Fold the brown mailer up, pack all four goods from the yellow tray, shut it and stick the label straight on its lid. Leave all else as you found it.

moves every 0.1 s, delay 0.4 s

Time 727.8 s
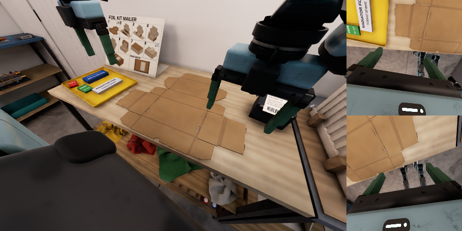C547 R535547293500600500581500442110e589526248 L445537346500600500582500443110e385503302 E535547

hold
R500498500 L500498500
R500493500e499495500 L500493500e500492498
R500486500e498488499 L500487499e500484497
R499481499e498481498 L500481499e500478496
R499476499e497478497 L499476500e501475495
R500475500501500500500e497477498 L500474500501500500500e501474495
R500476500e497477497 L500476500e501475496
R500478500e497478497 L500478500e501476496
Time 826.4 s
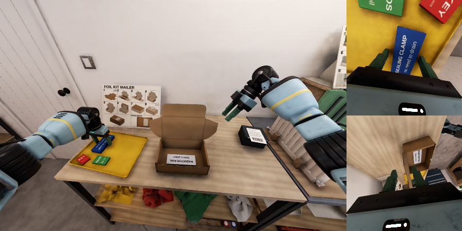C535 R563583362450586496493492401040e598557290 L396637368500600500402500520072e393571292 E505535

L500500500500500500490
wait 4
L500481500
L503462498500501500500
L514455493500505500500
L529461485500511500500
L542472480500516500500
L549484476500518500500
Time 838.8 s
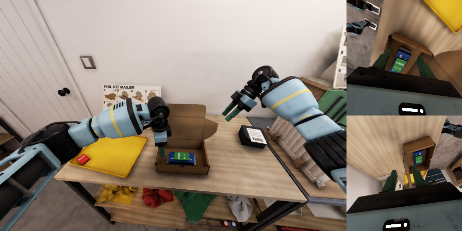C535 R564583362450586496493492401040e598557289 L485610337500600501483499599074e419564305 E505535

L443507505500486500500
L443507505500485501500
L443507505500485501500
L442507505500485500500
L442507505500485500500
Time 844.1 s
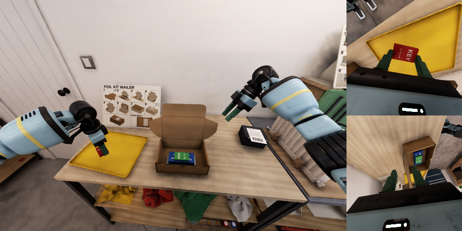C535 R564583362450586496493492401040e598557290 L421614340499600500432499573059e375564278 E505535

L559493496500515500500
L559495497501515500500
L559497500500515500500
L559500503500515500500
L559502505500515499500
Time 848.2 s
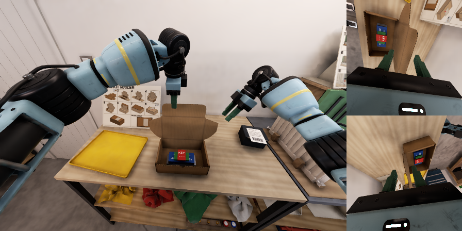C535 R564583362450586496493492401040e598557290 L503560359502597526507474596055e439528306 E505535

R485524497500500501480 L501526507500499500475
R491515499 L501515504
hold
hold
R500499500500500500480
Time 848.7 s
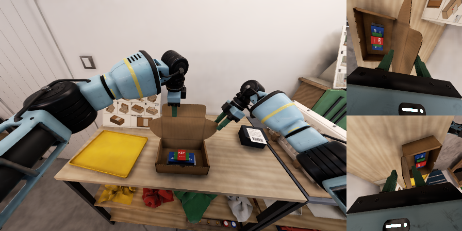C535 R555597360450587496493492401040e597566288 L503576364501597526507474596055e439536308 E505535

R500500500
hold
hold
hold
hold
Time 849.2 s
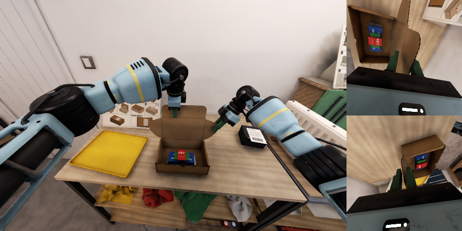C535 R552601360449586496493492401006e597569288 L504579365501596526506474596030e440538308 E505535

L500500500501500500486
L500501499510500499500
L500502497521500499486
R501500500499500500500 L499503496526500499500
R500500501 L499504498527500498497
R500500501497500500500 L499505500527500498500
R500500501 L499504500528500498504
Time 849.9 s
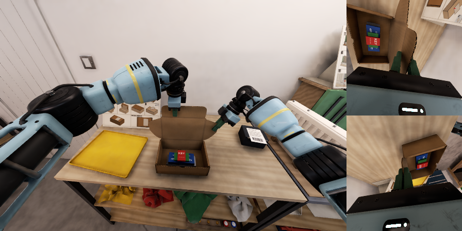C535 R552601360450586497494492401002e597569288 L504579365502595532506468594016e437538308 E505535

R500500501497500500500 L499505501528500499500
R500500500500500500500 L500500500492500501500
hold
hold
hold
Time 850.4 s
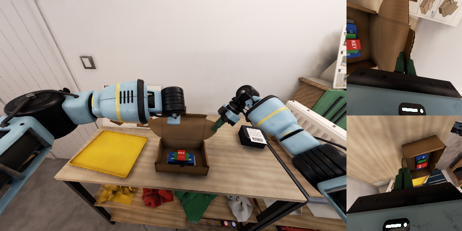C535 R552601361449586495493490401002e596568289 L504581363505567574504426567007e425541307 E505535

hold
R499501501497500500500 L499503500519499499500e496491498
R498501502496500500500 L498506500535499497500e500482497
R498501502496501500500 L498507500536500497500e507491500
R499501501496501500500 L499508500530501498500e513502502
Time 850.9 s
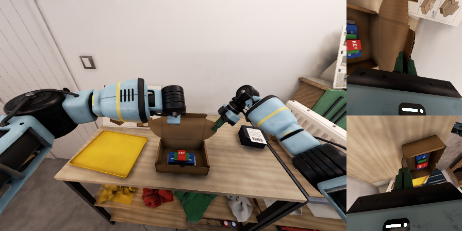C535 R552601361449586496494491401002e596568288 L504581364504572569505431572007e426540307 E505535

R500501501497500500500 L501508500524501498500e524492501
R500501501497499500500 L501505500520500498500e543468495
L500504501515500499500e545467492
Le527482494
R499501499 L499500501495499501500
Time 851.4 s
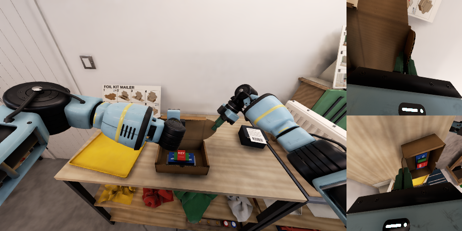C535 R552601362449586492493487401002e592566291 L503583364506531595502405531007e429536307 E505535

R499501498500500500500 L499498500478499502500e479485496
R499501497501500500500 L499494499468500502511
R499500497502500500500 L499494499466501502500
R499500497502500500500 L500494499467501502522
L501495500468500501500
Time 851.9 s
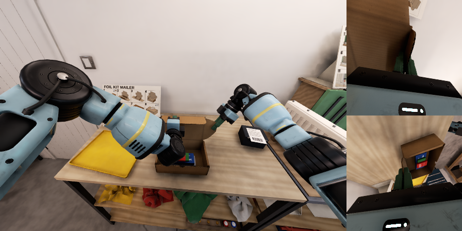C535 R552601362449585490493485401002e591565291 L504584364506514599501401514007e443524305 E505535

R500500498502500500500 L493495500474500501500
L474497500485501500500
R500500498502500500500 L456500501e463497493
L445501503498500500500e455497489
L449503504492501498500e456503489
